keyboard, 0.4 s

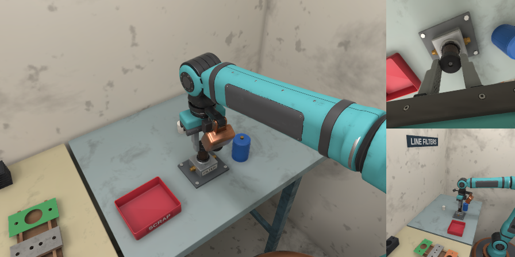R 8 567 558, 0 100 0, 90 0 44, 32. Camera 674, -2 67 74, 100 3 0

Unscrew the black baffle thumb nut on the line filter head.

> a1 e1 z11
